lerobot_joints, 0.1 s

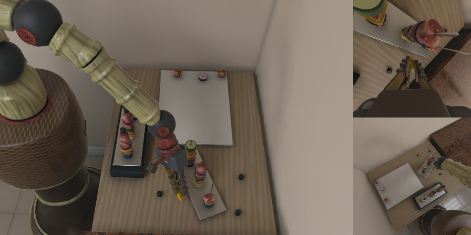R joints 25 -9 96 52 -33 25 -37, 533 -309 75, 19 -35 -92, 61 -69 39, 10. Torso joints 355. Base. Camera 439 -770 1138, 9 58 -81, 99 -13 1
{"j1.pos": 25.4, "j2.pos": -8.7, "j3.pos": 95.7, "j4.pos": 52.1, "j5.pos": -33.3, "j6.pos": 25.1, "j7.pos": -37.4, "grip.pos": 8, "t1.pos": 354.6, "forward.pos": 0.0, "left.pos": 0.0, "turn_left.pos": 0.0}

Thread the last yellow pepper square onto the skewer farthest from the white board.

{"j1.pos": 24.3, "j2.pos": -7.5, "j3.pos": 97.1, "j4.pos": 49.5, "j5.pos": -41.3, "j6.pos": 27.0, "j7.pos": -21.6, "grip.pos": 6, "t1.pos": 354.6, "forward.pos": 0.1, "left.pos": 0.0, "turn_left.pos": 0.0}
